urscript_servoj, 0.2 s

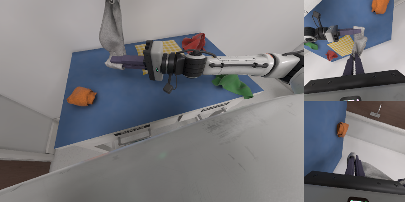R joints 68 59 -82 129 5 -10 150, 469 -2 904, 51 86 -10, -9 17 98, 4. L joints 136 15 -90 91 106 -80 57, 462 -43 1079, 53 -22 -82, 39 92 0, 7. Torso joints 183. Base. Head -19 58. Camera 135 -22 1138, 50 -17 -85, -32 -95 0
servoj([1.1874, 1.0284, -1.4388, 2.2465, 0.0912, -0.1826, 2.6195]) # right
rq_move(246) # right
servoj([2.3716, 0.2569, -1.5747, 1.5898, 1.8432, -1.4026, 0.9988]) # left
rq_move(241) # left
set_torso([0.183])
set_base([0.000, 0.000, 0.0000])
set_head([-0.3272, 1.0136])

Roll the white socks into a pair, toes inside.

servoj([1.1636, 1.0266, -1.4104, 2.2392, 0.1936, -0.1735, 2.6534]) # right
servoj([2.3636, 0.2654, -1.5708, 1.5991, 1.8405, -1.3958, 0.9849]) # left
rq_move(244) # left
set_base([0.000, 0.000, 0.0001])
